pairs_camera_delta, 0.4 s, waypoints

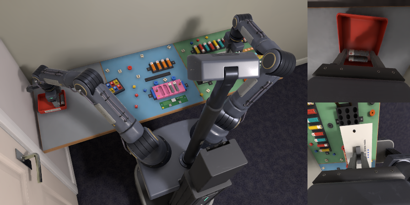R 392 -250 1339, -4 51 86, 35 81 -47, 13. L -518 -14 1359, -3 51 86, -25 -83 49, 71. Base. Camera 1202, 4 -51 -86

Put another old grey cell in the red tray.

R: position x=+0 y=+0 z=+0 grip=-12 | L: position x=+0 y=-3 z=-4 grip=-1 | base forward=+0 left=+0 turn_left=+0.0
